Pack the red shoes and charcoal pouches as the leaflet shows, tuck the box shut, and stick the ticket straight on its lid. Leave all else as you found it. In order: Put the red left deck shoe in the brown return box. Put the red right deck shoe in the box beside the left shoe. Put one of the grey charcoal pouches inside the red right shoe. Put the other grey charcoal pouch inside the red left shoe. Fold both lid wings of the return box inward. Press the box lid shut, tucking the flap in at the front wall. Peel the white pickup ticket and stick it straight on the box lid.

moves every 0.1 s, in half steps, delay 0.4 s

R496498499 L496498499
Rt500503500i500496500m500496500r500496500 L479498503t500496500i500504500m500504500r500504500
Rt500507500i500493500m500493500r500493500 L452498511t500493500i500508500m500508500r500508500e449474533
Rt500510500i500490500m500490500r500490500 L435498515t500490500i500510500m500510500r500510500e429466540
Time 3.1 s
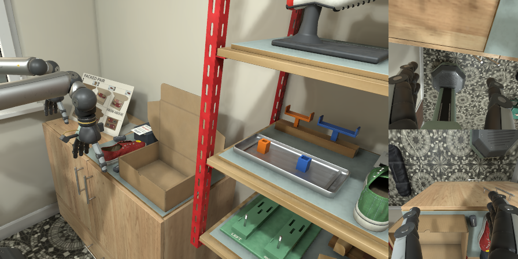C526 R415638467501600500423501564126t500425645i523574647m500574647r477574647e352572423 L341642564500600499577499437126t500576645i523426647m500426647r477426647e267579538

R496496501t500511500i500490500m500490500r500490500 L429498514t500489500i500510500m500510500r500510500e428470534
Rt500509499i500490499m500490499r500490499 L431498514t500491500i500510500m500510500r500510500
Rt500507499i500490499m500490499r500490499 L433498515t500492500i500511500m500511500r500511500
Rt500506500i500489500m500489500r500489500 L450498511t500494500i500511500m500511500r500511500
Rt500506500i500489500m500489500r500489500 L477498503t500494500i500511500m500511500r500511500
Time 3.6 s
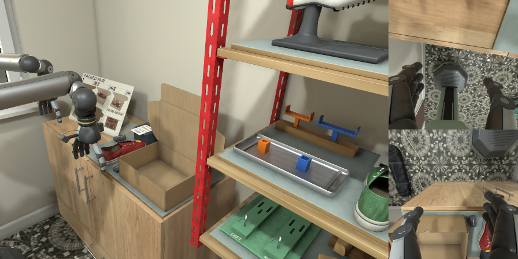C526 R415638467501600500423501563111t500434646i523563647m500563647r477563647e352572423 L329642566500600500577499437111t500566645i523437647m500437647r477437647e252572546

Rt500507500i500489500m500489500r500489500 Lt500493500i500511500m500511500r500511500
Rt500508500i500488500m500488500r500488500 Lt500492499i500511500m500511500r500511500
Rt500509500i500488500m500488500r500488500 Lt500491499i500511500m500511500r500511500
Rt500510500i500488500m500488500r500488500 Lt500491500i500512500m500512500r500512500
Rt500510500i500488500m500488500r500488500 L496498501t500490500i500512500m500512500r500512500
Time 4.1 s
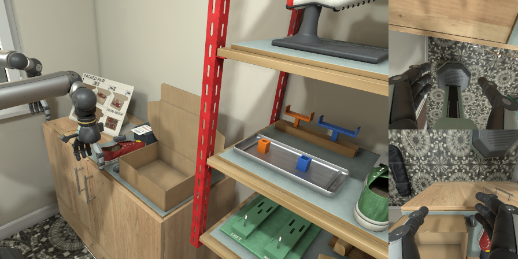C526 R415638467501600500423500563086t500443645i523547647m500547647r477547647e353572423 L319642568500600499577499437086t500556646i523453647m500453647r477453647e243570551

R494494501t500510500i500488500m500488500r500488500 L494498501t500490500i500512500m500512500r500512500
Rt500510500i500489500m500489500r500489500 L494498501t500490500i500512500m500512500r500512500
R494496501t500510500i500495500m500495500r500495500 Lt500490500i500506500m500506500r500506500
Rt500511500i500496500m500496500r500496500 Lt500489500i500505500m500505500r500505500
Rt500512499 Lt500488500
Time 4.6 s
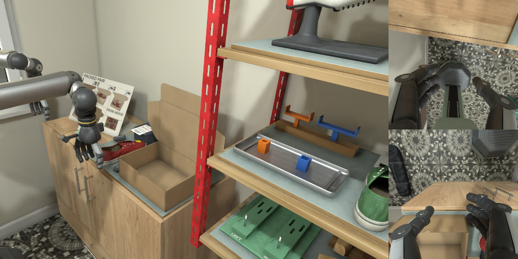C526 R415638467501600500423500564056t500456645i523530647m500530647r477530647e352572423 L319642569500600499577500437057t500544645i523469647m500470647r477470647e242570551

Rt500512499i500498500m500498500r500498500 Lt500488500
Rt500506498i500496499m500496499r500496499 Lt500494498i500504499m500504499r500504499
R498496500t500501500i500499500m500499500r500499500 L496496499t500499500i500501500m500501500r500501500
R498490500t500502500e501494502 L496490499t500497500e502492499
R496482499t500503500i500499500m500499500r500499500e501486502 L498484500t500495499i500502499m500502499r500502499e504486499
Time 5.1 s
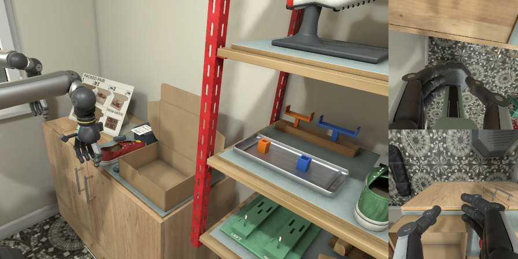C526 R414638467501600500423500564033t500472645i523522647m500522647r477522647e352571423 L319642569500600499577500437032t500528645i523478647m500478647r477478647e242569551

R496476499t500512497i500494499m500494499r500494499e501478502 L498478500t500499500i500499500m500499500r500499500e504480501
R496470499t500501500i500501500m500501500r500501500e503474503 L496472499t500499500e504474501
R498466500t500500501e503468503 L496466499e504468501
R498460500e503462505 L498460500t500499500e504464501
R496452499e501458506 L498454500e504458499
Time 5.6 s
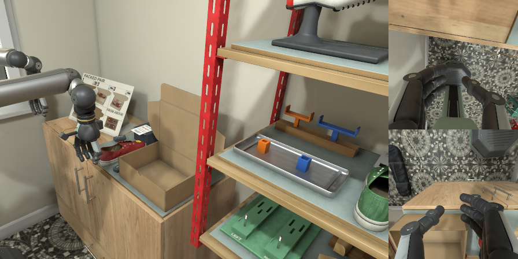C526 R414635467501600500423500563026t500476644i523520646m500520646r477520646e352568423 L319639569500600499577499437026t500524644i523480646m500480646r477480646e242566551

R496448499e498456508 L496450499e505458495
R496446499e497454512 L496446499e506456491
R498454500e500458508 L498454501e505460497
R498456501e503460505 L498458501e504460499
R498458501e503460503 L498460500e504460501
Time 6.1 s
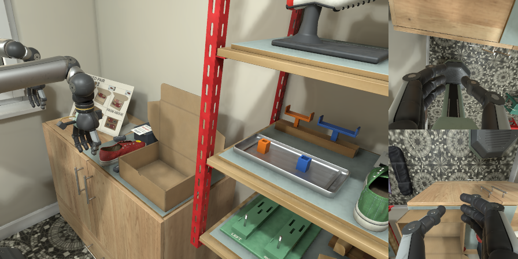C526 R414623467501600500423500563028t500476645i523522646m500522646r477522646e352557423 L319627569500600499577499437028t500524645i523478647m500478647r477478647e242555550

R496458499e504460501 L496458499e504460501
R496458499e503460503 L496458499e504460501
R496454499e501458504 L496456499e504460499
R496454499e501458506 L496456499e504460499
R496456499e503460503 L496458499e504460501
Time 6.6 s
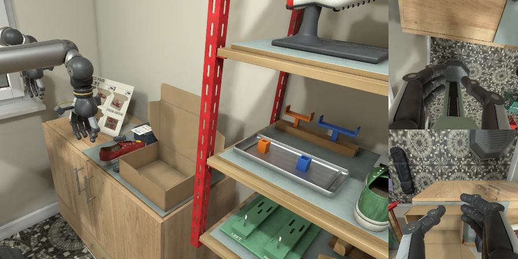C526 R414611467501600500423501564028t500476645i523522646m500522646r477522646e352545424 L319615569500600499577499437028t500524645i523478647m500478647r477478647e242544550

R496458499e503460503 L496458499e504460501
R498454500e502458507 L498454500e504460499
R498456500e503460505 L498456500e504460499
R496456501e503460505 L496458499e504460499
R496456501e501460504 L496458499e504460499
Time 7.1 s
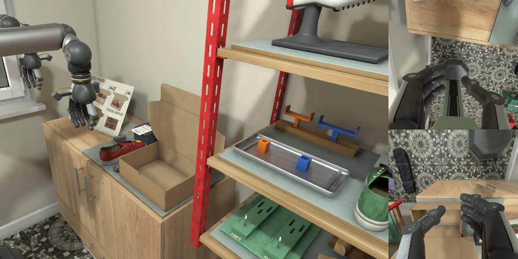C526 R414599467501600500423500563028t500476645i523522646m500522646r477522646e351534424 L318603569500600499577499437028t500524645i523478647m500478647r477478647e242532550

R496458499e503460505 L496460499e504462501
R496458499e503460503 L496460499e504460501
R496456499e503460505 L496456499e504460499
R496456499e503460505 L496456501e504460499
R496458499e503460503 L496458501e504462501
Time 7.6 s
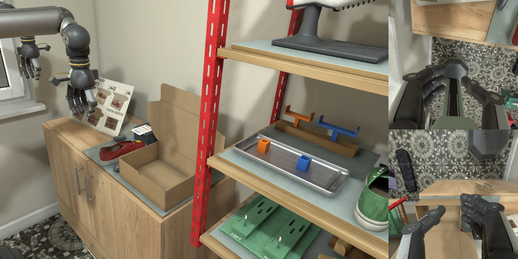C526 R414588467501600500423501563028t500476645i523522646m500522646r477522646e351522424 L319591569500600499577499437028t500524645i523478647m500478647r477478647e242520550

R496456499e503460505 L496458499e504460501
R498458500e503460505 L498458500e504460501
R498456500e503458505 L496456499e506460499
R496456499e503458505 L496456499e504460499
R496454501e501458504 L496456499e504460499
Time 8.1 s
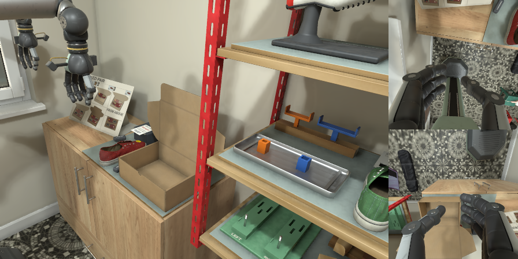C526 R414576467501600500423500563028t500476645i523522646m500522646r477522646e351511424 L319580569500600499577499437028t500524645i523478647m500478647r477478647e242509550

R496454501e503458505 L496456499e504460499
R496456499e503460505 L496458499e504460501
R496456499e503460505 L496458499e504460499
R496458499e503460505 L496458499e506462499
R496456499e503460505 L498456500e506460499
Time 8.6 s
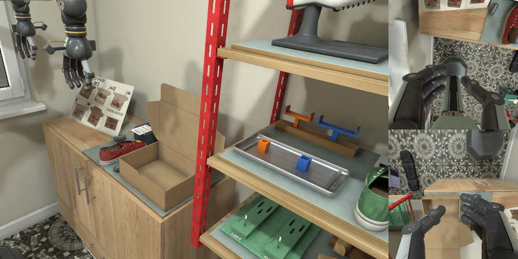C526 R415565467501600500423501563028t500476645i523522646m500522646r477522646e351499424 L319568569500600499577499437028t500524645i523478647m500478647r477478647e242497550

R496454499e501458506 L496456501e504460499
R496456499e503460505 L496458501e504460501
R496458501e503460505 L496458499e504460501
R496456501e503458505 L496456499e504460499
R496458499e503460505 L496458499e504460501
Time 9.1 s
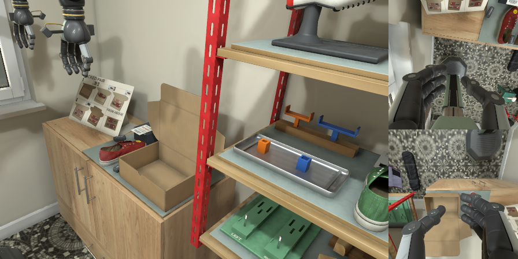C526 R415553467501600500423500563028t500476645i523522646m500522646r477522646e351487424 L319557569500600499577499437028t500524645i523478647m500478647r477478647e242485550

R496462499e506462501 L496464499e505464505
R496468499e507466498 L496470499e504466507
R496476499e506474499 L496476499e503474505
R496482499e503484503 L496482499e504484501
R496488499e502492507 L496490499e504494499
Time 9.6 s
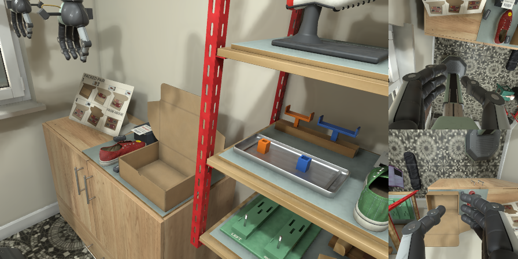C526 R415542467501600500423500563028t500476645i523522646m500522646r477522646e352476423 L319546569500600499577499437028t500524645i523478647m500478647r477478647e242474550

hold
hold
hold
B501498499
B504493496
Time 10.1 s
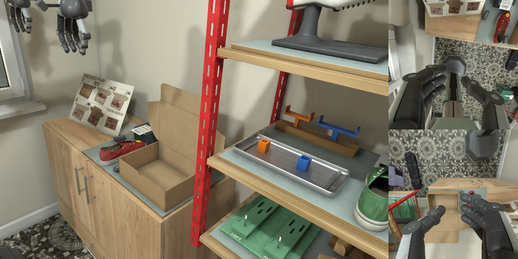C526 R415539467501600500423500563028t500476645i523522646m500522646r477522646e352472423 L319542569500600499577499437028t500524645i523478647m500478647r477478647e242470551

B508487493
R502500499 L502498499 B512480489
B515474486
B518468483
B521463480
B524458477
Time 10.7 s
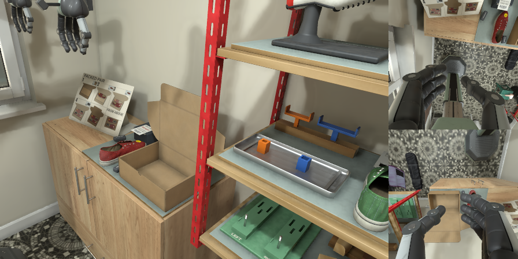C526 R418538464501600500424501565028t500476645i523522646m500522646r477522646e358472420 L324542567501600499576499435028t500524645i523478647m500478647r477478647e250470550

B526453475
B527450473
B530446470
B532444469
B533440468
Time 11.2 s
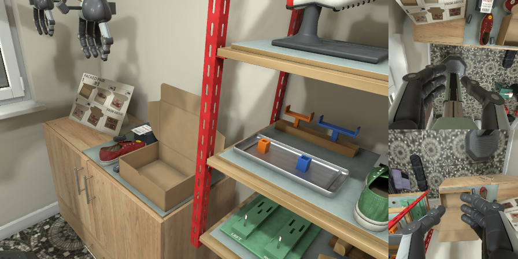C526 R441538447501600500429501570028t500476645i523522646m500522646r477522646e378472406 L355542557500600499571499430028t500524645i523478647m500478647r477478647e281470545

B533439468
B534438466
B534438466
B534438467
B534440468
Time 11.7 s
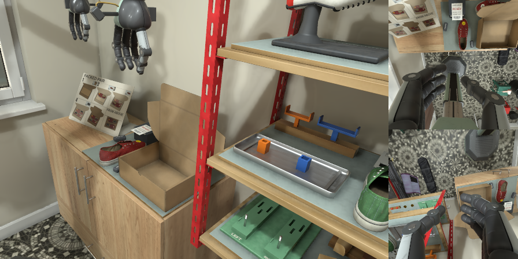C526 R476538413501600500438501579028t500476645i523522646m500522646r477522646e405472383 L405542533500600499562499421028t500524645i523478647m500478647r477478647e326470532

B533441468
B531444470
B530446471
B528451473
B525455475
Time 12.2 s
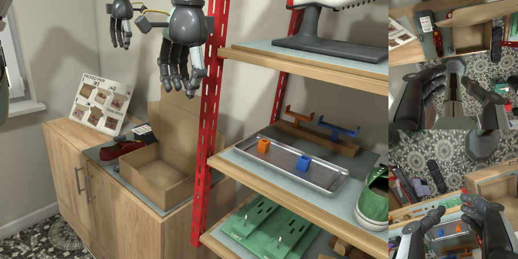C526 R503538379501600500448500585028t500476645i523522646m500522646r477522646e431472356 L446542507500600499552500415028t500524645i523478647m500478647r477478647e372470514

B523459478
B520465481
B517470483
B513476487
B510482490
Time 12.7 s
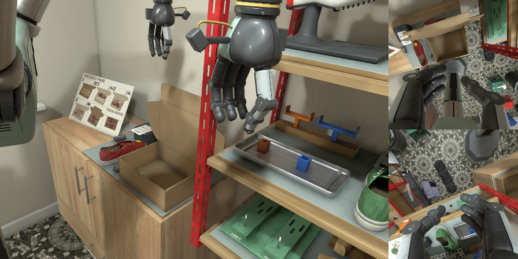C526 R524538346501600500457500590028t500476645i523522646m500522646r477522646e450472331 L481542480500600499543500410028t500524645i523478647m500478647r477478647e406469495

B507488493
B504494497
hold
hold
hold
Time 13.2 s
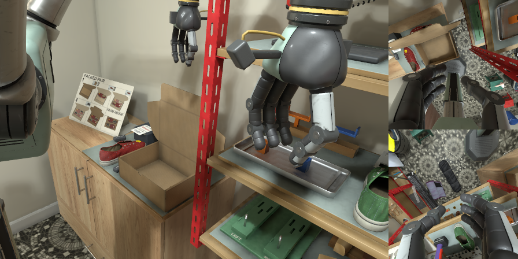C526 R533539329501600500462500593028t500476645i523522646m500522646r477522646e457472319 L497542464500600500538500408028t500524645i523478647m500478647r477478647e421469485

hold
hold
R492520508510500502500e498510481 L478524515500494500500
R484538525520500503500e491518459 L454548536500490498500
R475548535526500502500e486528445 L436566550499488498500
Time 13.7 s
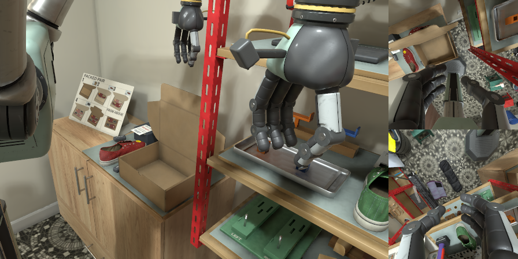C526 R533538329501600500462501593028t500476645i523522646m500522646r477522646e458472319 L497542464500600499538499407028t500524645i523478647m500478647r477478647e422470485

R470554540528500503500e490544432 L429576557499486498500
R472560539532500506500 L429582555499488498500
R477562536532500506500 L432584550499490498500
R479564534532500504500 L436586550500492498500
R477564536532500504500 L436586552500494498500e463540567
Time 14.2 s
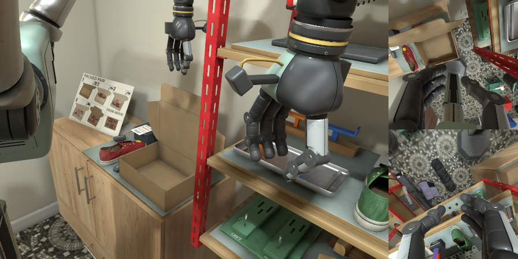C526 R531548334498599515462485592028t500476645i523522646m500522646r477522646e454478307 L488554472501600499545499411028t500524645i523478647m500478647r477478647e415474505

R475564537532500504500 L433586554500494498500
R472562539532498504500 L431586557500494500500e466564572
R472560539532498504500 L432584560500494500500e465572570
R474562541532500506500e497602462 L434584562500494500500e458570562
R476562539532500506500e488568474 L434580558500496500500e453578559
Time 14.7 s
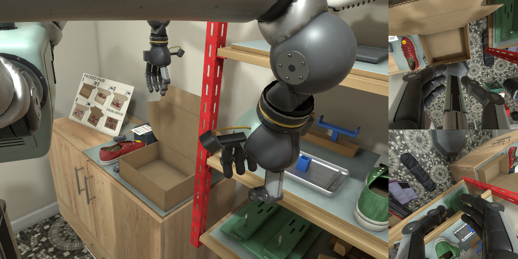C526 R525565344494590544464457583028t500476645i523522646m500522646r477522646e455503286 L470578486503600499552497415028t500524645i523478647m500478647r477478647e405486526

R475562537530500505500e483540484 L433576558502496500500e448578553
R472564539532500506500 L428574561502494500500e438572543
R473564537532500506500 L427572565501494502500
R473566537532500506500 L424572566501494502500e418588532
R475566537532500504500 L425570564501494502500e408594525
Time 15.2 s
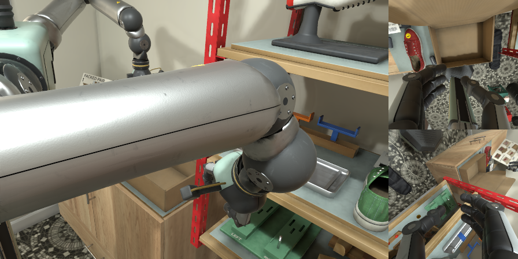C526 R519583355490572569466433566028t500476645i523522646m500522646r477522646e452525276 L453602501503600498556497418028t500524645i523478647m500478647r477478647e392507544

R475564537532502504500 L423570564501492502500e405598512
R475564535532502506500 L422568566501492502500e401598501
R475566535532500506500 L420566565501490502500e400580486
R477566536532500504500 L423566564501488502500e409558478
R480556532530502503500 L435558554502486500500
